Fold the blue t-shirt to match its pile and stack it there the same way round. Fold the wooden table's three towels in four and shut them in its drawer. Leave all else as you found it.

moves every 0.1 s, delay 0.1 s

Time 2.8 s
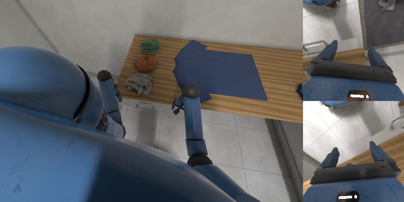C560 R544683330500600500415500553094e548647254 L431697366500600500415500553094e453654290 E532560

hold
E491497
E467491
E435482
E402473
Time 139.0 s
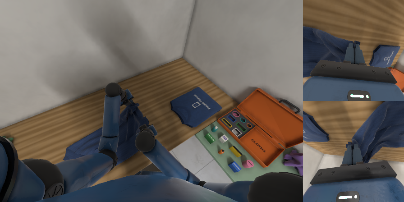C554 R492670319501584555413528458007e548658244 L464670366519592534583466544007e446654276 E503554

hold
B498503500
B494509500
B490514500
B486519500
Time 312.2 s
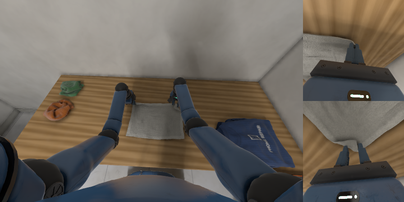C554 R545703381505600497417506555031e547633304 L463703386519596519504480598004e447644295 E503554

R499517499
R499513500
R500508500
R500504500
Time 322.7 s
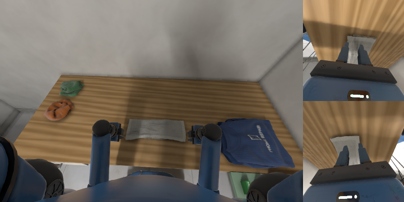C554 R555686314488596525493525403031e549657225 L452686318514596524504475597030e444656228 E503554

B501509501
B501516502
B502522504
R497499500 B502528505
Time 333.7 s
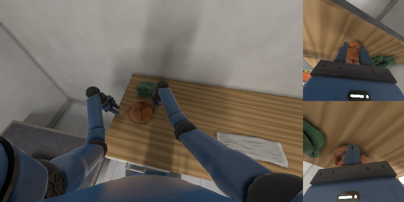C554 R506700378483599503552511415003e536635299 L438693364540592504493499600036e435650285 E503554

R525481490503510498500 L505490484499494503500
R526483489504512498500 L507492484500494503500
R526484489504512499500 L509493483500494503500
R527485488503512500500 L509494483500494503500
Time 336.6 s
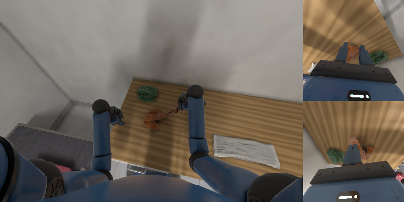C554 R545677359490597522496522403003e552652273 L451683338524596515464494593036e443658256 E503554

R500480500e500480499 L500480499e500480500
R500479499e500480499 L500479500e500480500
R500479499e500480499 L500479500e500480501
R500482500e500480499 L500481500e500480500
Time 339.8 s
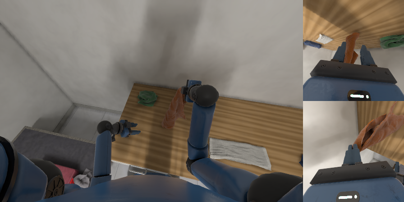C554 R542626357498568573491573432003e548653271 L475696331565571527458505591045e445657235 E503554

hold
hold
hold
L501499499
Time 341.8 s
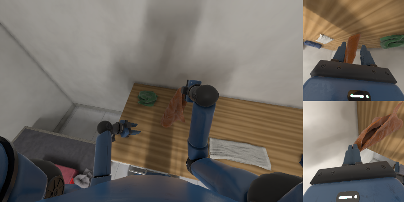C554 R542626357498568573491573432003e548653271 L475696330565571527458505591045e445657235 E503554

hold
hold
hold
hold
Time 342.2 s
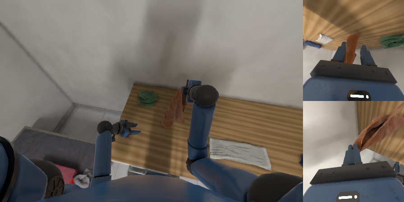C554 R542626357498568573491573432003e548653271 L475696330565571527458505591045e445657235 E503554

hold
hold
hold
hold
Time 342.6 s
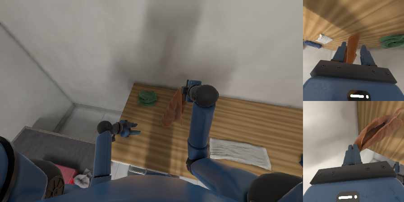C554 R542626357498568573491573432003e548653271 L475696330565571527458505591045e445657235 E503554

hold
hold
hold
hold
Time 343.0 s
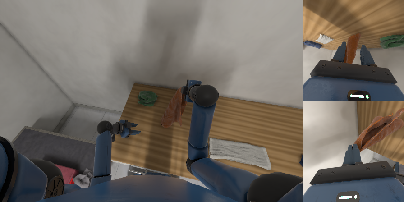C554 R542626357498568573491573432003e548653271 L475696330565571527458505591045e445657235 E503554

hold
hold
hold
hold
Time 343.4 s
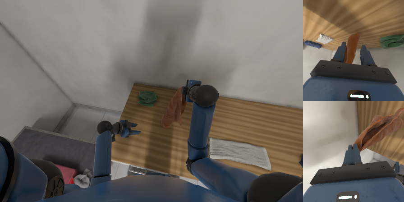C554 R542626357498568573491573432003e548653271 L475696330565571527458505591045e445657235 E503554

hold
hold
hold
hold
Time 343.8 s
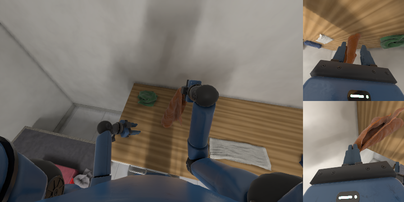C554 R542626357498568573491573432003e548653271 L475696330565571527458505591045e445657235 E503554

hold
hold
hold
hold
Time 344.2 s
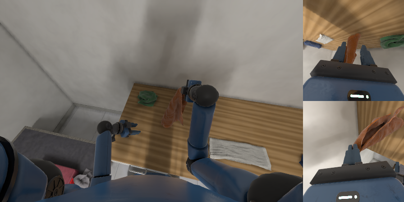C554 R542626357498568573491573432003e548653271 L475696330565571527458505591045e445657235 E503554

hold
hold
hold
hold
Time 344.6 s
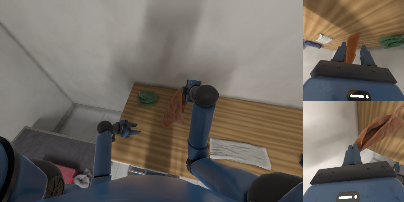C554 R542626357498568573491573432003e548653271 L475696330565571527458505591045e445657235 E503554

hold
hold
R498497501501502500500 L502500499501497499503
R495495503501504500500 L504501498501495498500
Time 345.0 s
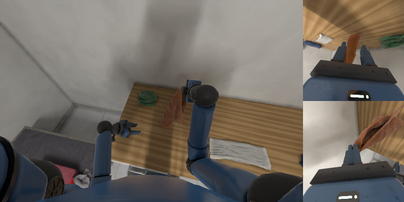C554 R542626357498568573490573432003e548653271 L475696330565571527457504590045e445657235 E503554

R493494504502506500500 L506501497502493497500
R492493505502507500500 L507501497503491496504
R490492506502508500500 L509502497503489496500
R489492507503509500500 L511502497503489497500
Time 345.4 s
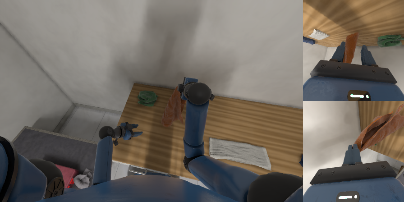C554 R538623360507566575483575436003e544652274 L479696329564566539445504583049e445656226 E503554

R489493507503510500500 L512501497503489497500
R489494507502510500500 L512501498503489496500
R489494507502510500500 L512500498503489496500
R488496507501510500500 L513500498503489497503
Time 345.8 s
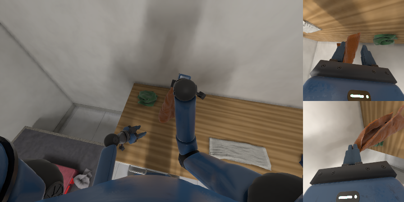C554 R534620363518563575474577441003e538650278 L484697328560561552432504573049e441653218 E503554

R488497507501511500500 L514499499504489497500
R488499507501511500500 L514499499504489496500
R488499507502511500500 L515499499503489497500
R489499507502511500500 L515499500503489498500
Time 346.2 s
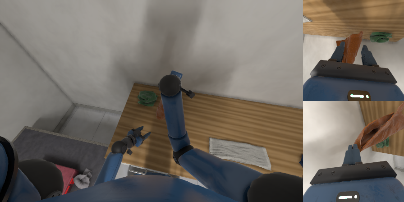C554 R529619366529563572466577447003e533647280 L490697328554556564422504562052e435652215 E503554

R489499507501510500500 L515498501504490498500
R490499506501509500500 L515498501504491498500
R490499506501509500500 L515498502504491498500
R490499506501510500500 L515498502504491499500
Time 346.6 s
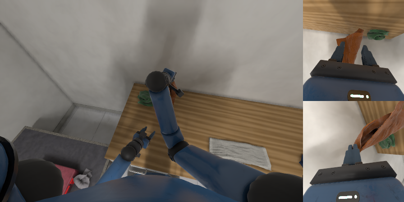C554 R524619369540561568459579454003e528644283 L497696328545550574414503551052e426652219 E503554

R490500505501510499500 L515498502504490499500
R490500505501510499500 L515496503505490499500
R490499506501510499500 L515496504505490499500
R491499505501509499500 L513496504504492499500
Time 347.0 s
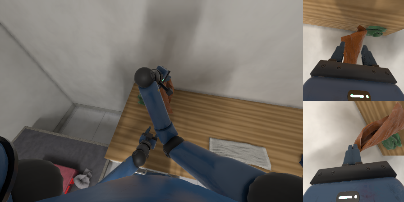C554 R520619371551560562453580462003e522640286 L504695329534544583408501538052e423654229 E503554

R493499503501506500500 L510497502503494500500
R497499501501503500500 L505499500502497500500
L502499500
R500500499500500500500
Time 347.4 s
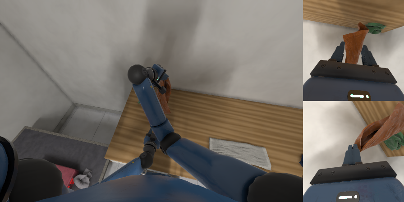C554 R518619372556559558451580466003e519637289 L507694330528541587405500531052e425655234 E503554

hold
hold
hold
R500499500
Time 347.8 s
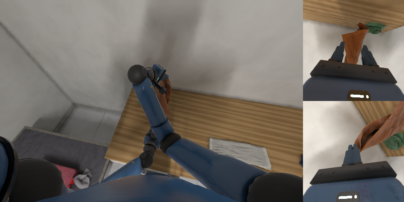C554 R517619372556559558451580466003e519637289 L507694330529541587405500531052e426655235 E503554

hold
hold
hold
hold
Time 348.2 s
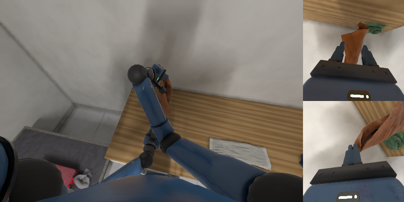C554 R517619372556559558451580466003e519637289 L507694330529541587405500531052e426655235 E503554

hold
hold
hold
hold
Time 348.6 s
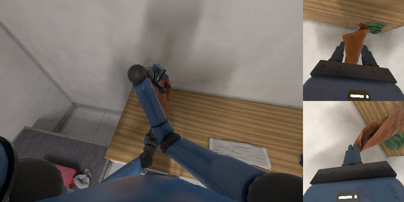C554 R517619372556559558451580466003e519637289 L507694330529541587405500531052e425655235 E503554

hold
hold
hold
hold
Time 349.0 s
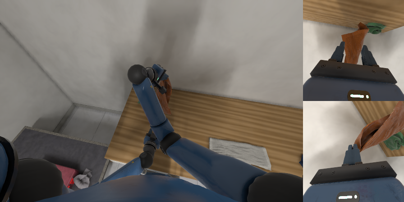C554 R517619372556559558451580466003e519637289 L507694330529541587405500531052e425655235 E503554

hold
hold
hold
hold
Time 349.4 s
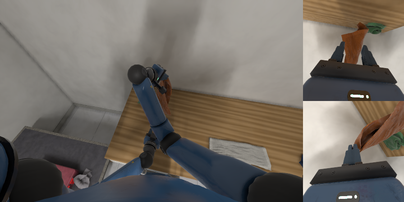C554 R517619372556559558451580466003e519637289 L507694330529541587405500531052e426655235 E503554

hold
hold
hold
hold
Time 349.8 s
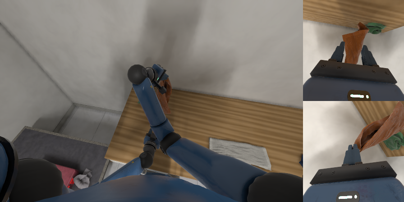C554 R517619372556559558451580466003e519637289 L507694330529541587405500531052e426655235 E503554

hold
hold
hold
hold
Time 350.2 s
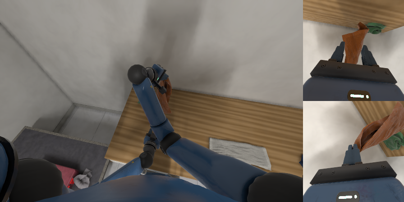C554 R517619372556559558451580466003e519637289 L507694330529541587405500531052e426655235 E503554

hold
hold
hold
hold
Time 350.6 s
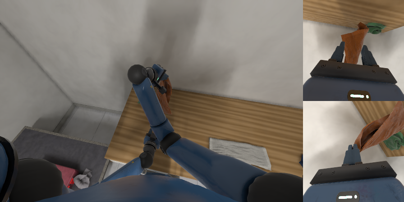C554 R517619372556559558451580466003e519637289 L507694330529541587405500531052e426655235 E503554

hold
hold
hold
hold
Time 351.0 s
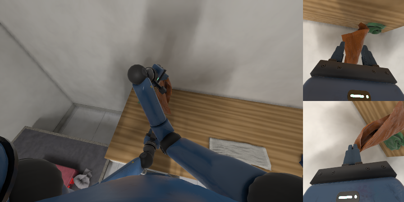C554 R517619372556559558451580466003e519637289 L507694330529541587405500531052e426655235 E503554

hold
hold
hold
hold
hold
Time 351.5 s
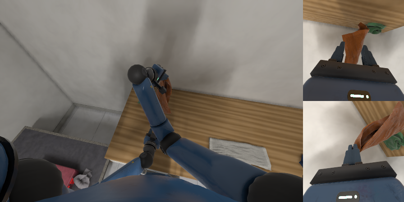C554 R517619372556559558451580466003e519637289 L507694330529541587405500531052e426655235 E503554

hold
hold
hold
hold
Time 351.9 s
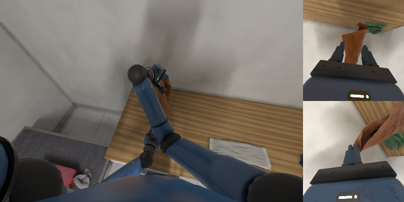C554 R517619372556559558451580466003e519637289 L507694330529541587405500531052e426655235 E503554

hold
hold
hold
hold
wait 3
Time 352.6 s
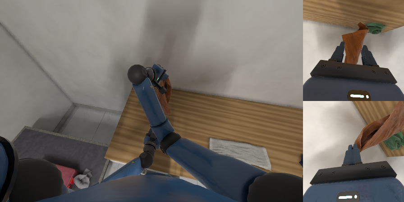C554 R517619372556559558451580466003e519637289 L507694330529541587405500531052e426655235 E503554

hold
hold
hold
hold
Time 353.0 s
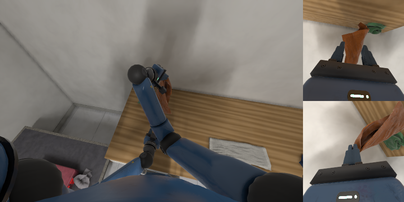C554 R517619372556559558451580466003e519637289 L507694330529541587405500531052e426655235 E503554

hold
R500500500
R499500500 B500499500
R498500500 B500498500
R497499500 B500496500
R496499501 B499495501
R495500501 B499493501
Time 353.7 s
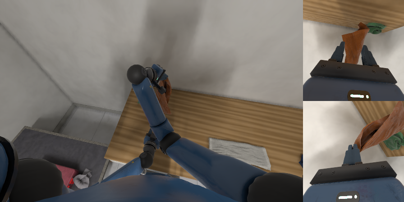C554 R517619373556559558451580466003e518637289 L507694330529541587405500531052e426655235 E503554

R494500500 B499492501
R492499500 B500491500
R491499501 B499491501
R490500502500501500500 B499489501
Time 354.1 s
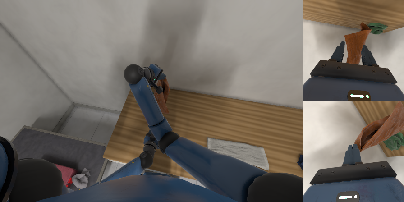C554 R514619373556559558451580466003e517636290 L507694330529541587405500531052e426655235 E503554

R489500502 B499488501
R488499501 B499487501
R488499501 B499487501
R488499501 B499486501
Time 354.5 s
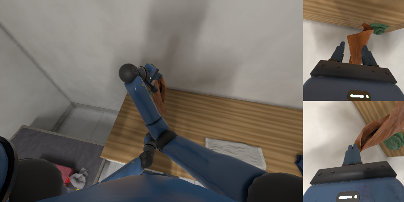C554 R509619374557559558451580466003e514634290 L507694330529541587405500531052e426655234 E503554

R487500501 B499485501
R486500502 B498484501
R485499502 B498484502
R485499502 B499484502
